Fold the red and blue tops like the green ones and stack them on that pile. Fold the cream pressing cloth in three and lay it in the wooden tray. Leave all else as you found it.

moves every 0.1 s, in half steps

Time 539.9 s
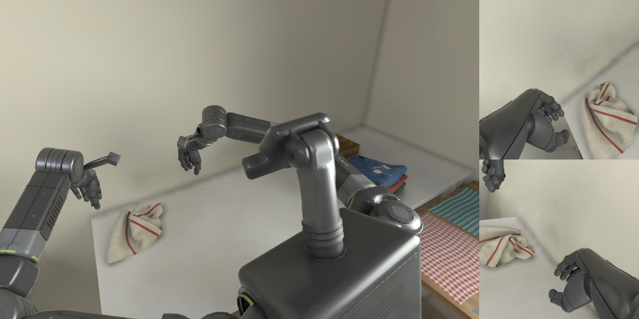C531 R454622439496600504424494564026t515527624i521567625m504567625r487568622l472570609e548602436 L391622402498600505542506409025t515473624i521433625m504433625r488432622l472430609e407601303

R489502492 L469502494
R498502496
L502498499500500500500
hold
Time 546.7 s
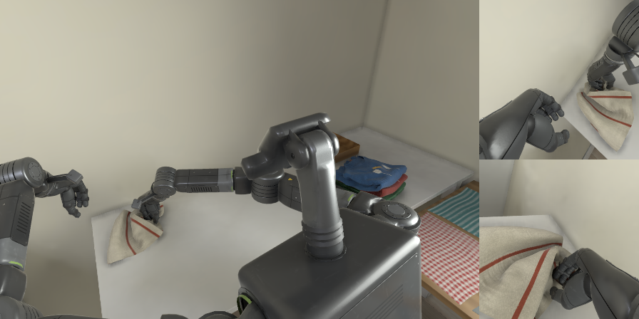C531 R414666430498600501418498557013t515532624i521560625m504560625r487558622l472559609e515619412 L381625398500600505508505400025t515473624i521433625m504433625r488432622l472431609e406604303

Rt500504500i500495500m500496500r500494500l501494500
R504502500t500504500i500495500m500496500r500494500l500494500
Rt500504500i500495500m500496500r500494500l500494500
R504504500t500505500i500494500m500496500r500494500l500495500
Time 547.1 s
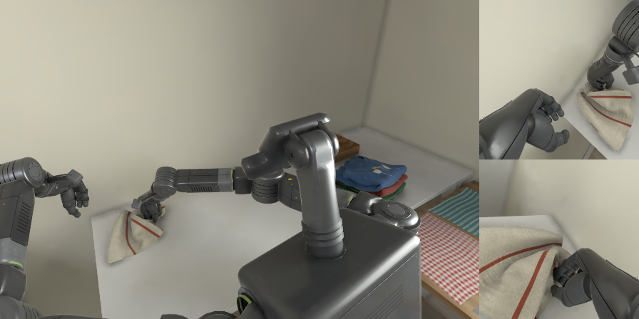C531 R414666430498600501418498557005t515535624i521556626m504555625r487551622l472552610e515619412 L381625398500600505508505400025t515473624i521433625m504433625r488432622l472431609e406604303

Rt500505500i500494499m500496500
Rt501506500i500499499m500495500
Rt501507500i500500499m500495500
Rt501503499m500495499
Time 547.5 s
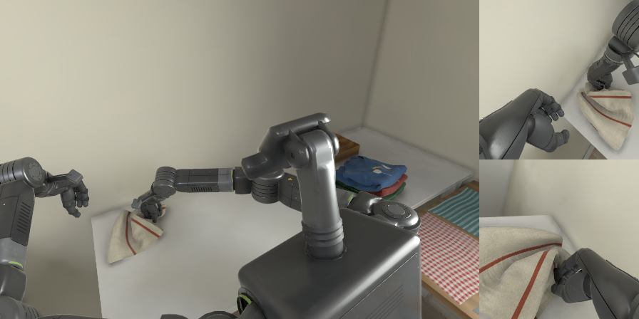C531 R414666430498600501418498557000t514538626i521555626m504551626r487547622l472549609e515619412 L381624398500600505508505400025t515473624i521433625m504433625r488432622l472431609e406604303

Rt502511496i499493498m500497498
R504504500t503525490i499485495m501494496
Rt505537482i498479492m501491495
Rt506539479i498479490m501489494
